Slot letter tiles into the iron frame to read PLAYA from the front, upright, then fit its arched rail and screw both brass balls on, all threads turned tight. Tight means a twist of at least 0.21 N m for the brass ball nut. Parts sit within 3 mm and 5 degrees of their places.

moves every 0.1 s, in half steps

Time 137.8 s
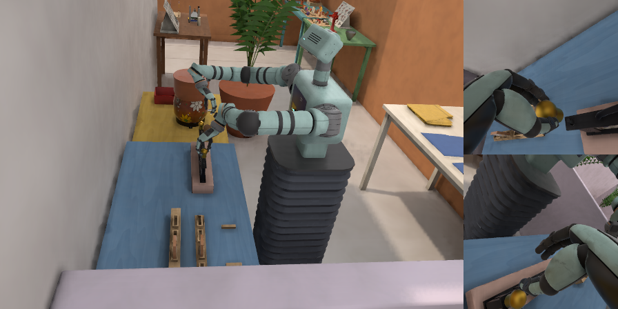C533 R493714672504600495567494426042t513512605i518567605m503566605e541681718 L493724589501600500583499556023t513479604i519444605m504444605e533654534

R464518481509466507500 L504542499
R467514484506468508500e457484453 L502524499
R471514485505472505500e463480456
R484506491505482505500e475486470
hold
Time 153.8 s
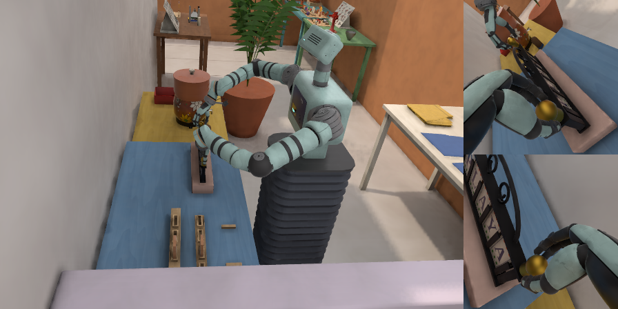C533 R485733668501600502426502433034t513516605i518563605m504563605e555675732 L493733588500600499520499402033t513484605i518439605m503438606e546684516

R498494501498406501500 L502498499502404501500i500499500
R501496498496406499500 L502498499502404501500
R502496499499404498500 L504498499501404502500
R503496497499404498500 L504498499499404502500
R501496496498402499500 L502496499499404502500
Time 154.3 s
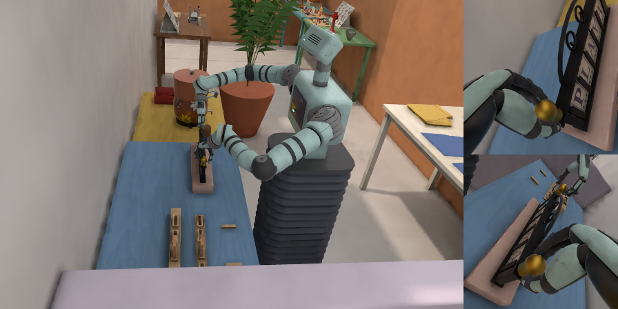C533 R485733668500600500508500400034t512516604i517562605m504563605e546679724 L494733588501600500590499457033t513484605i518438605m503438606e549684511

R503496497500402500500 L500496500499404502500
R503496497502404499500 L500496500499404502500
R503496497502404499500 L502496499498404501500
R503496497502404499500 L502496499498404501500
R504494499502406499500 L502496499498406501500e478512583
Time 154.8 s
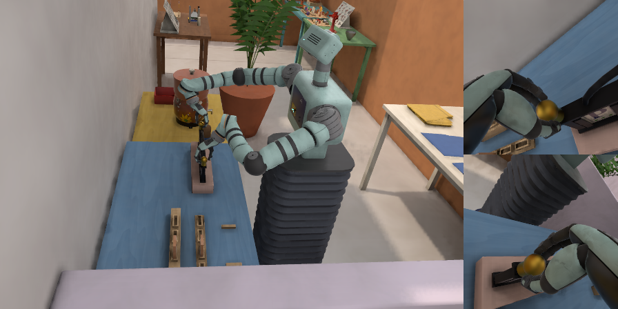C533 R485733668500600499584500446034t512516604i517562605m504563605e531679706 L493733588500600502589499546033t513484605i518438605m503438606e544691527

R504494499502414501500 L504496499496414501500
R502496499502440501500 L504496501496442501500e481488553
R502496499504468499500 L502496507498472501500
R503496497504480501500 L493480548506496510500e533576568
R503496497502484501500 L492478527504492507500e604668625
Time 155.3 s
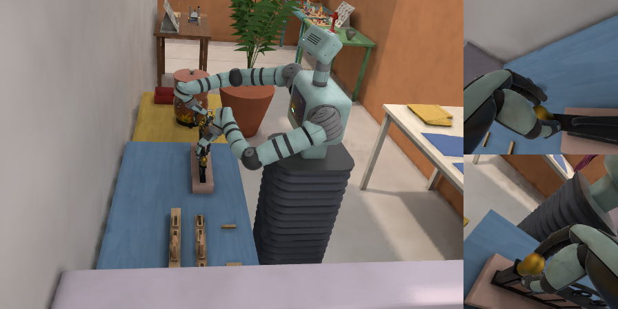C533 R484733668500600500599500486034t512516604i517562605m504563605e526677698 L491730595495600504567500574035t513484605i518438605m503435606e543696543

R504496499500488500500 L514508465495476495500m501505499e615644616
L522520458492482491500e562560553
L511508484
R501496496
hold
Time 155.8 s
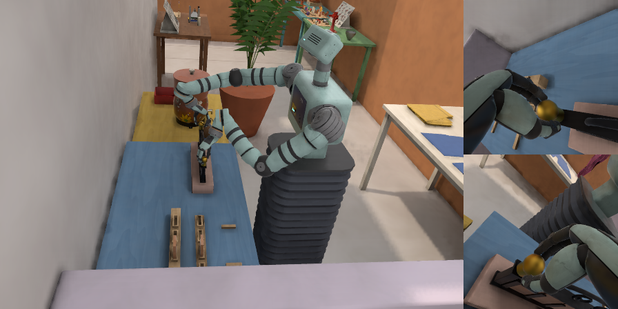C533 R485733668500600500599500490034t512516604i517562605m504563605e526677697 L493733588500600500559500581033t513484605i518438605m504438605e558715559

hold
hold
L503498503m500499500
hold
hold
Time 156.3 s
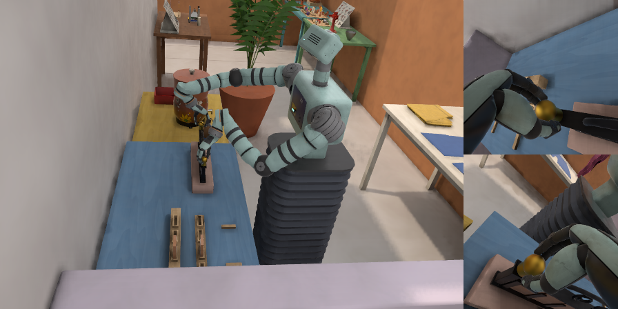C533 R485733668500600500599500489034t512516604i517562605m504563605e526677697 L493733589500600500559500581034t513484605i518438605m504438605e558715559

Ri500499500 Lt499499500m500501500
R502496499500502500500t500505500i500495500m500496500 L503498497500502500500t499495500i500505500m500505500
R504496499500504500500i500495500 L502498499500504500500
R504498499500508500500t500505500i500495500m500496500 L502496499500508500500t500495500i500505500m500505500
R502498499500514500500t500499500i501500500m500496501 L504496499500516500500t500495500i500501500
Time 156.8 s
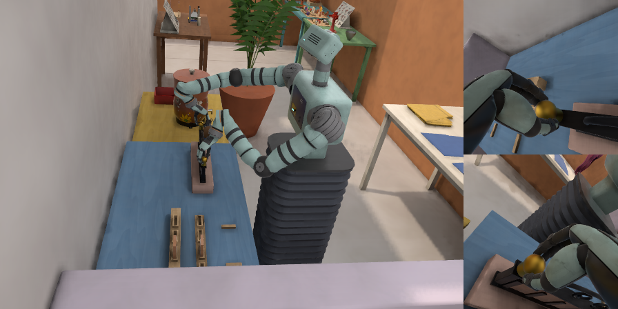C533 R485733668500600500599500484027t512519605i518559606m504559605e526677697 L493733589500600500563500578026t513480605i518441606m504442606e557715557

R502496499502532501500m500496501 L502496499502534501500t501493499i500505499m500503499
R502496499502554501500m500495500 L502498499502552501500t501486496i500510497m500505498
R502496499500574500500t501505499i499496499m500499499 L503498497501572498500t501480493i500515496m500508497
R502496499498588499500t501513497i499491498m500497498 L503496497501588498500i499513496
R502498501499594502500t502520495i499487497m500495498 L503496497501596498500t501480493i499514496m500508497
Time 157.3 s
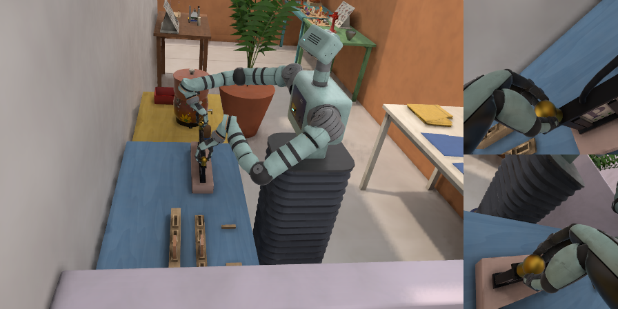C533 R485733668500600501569500428024t511520604i518557605m504556605e532679707 L493733589500600499597500524023t514478604i518443605m503443605e551706533

R502498501499594502500t503521494i499487496m500494498 L503496497502596499500
R504496501498596499500i499486496m500493498 L503496497502596499500
R504496499498596499500 L503496497502596501500
R504496499499596502500 L501496498502596501500
R504498499499596502500m500494498e554476553 L501496498502596499500t500480494
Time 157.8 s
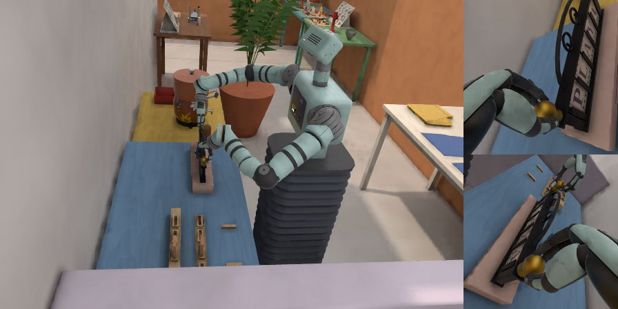C533 R485733668501600501484501401022t511521604i518557605m504555605e547680725 L493733589500600499578499437022t514478604i518443605m503443605e553695514

R504496501499596502500 L501496498502596499500
R504496499499596502500 L501496498502596501500
R504498499498594501500 L499496498502594501500
R505498497498594499500 L498496499501594498500
R505498497500594500500 L500496500501596498500
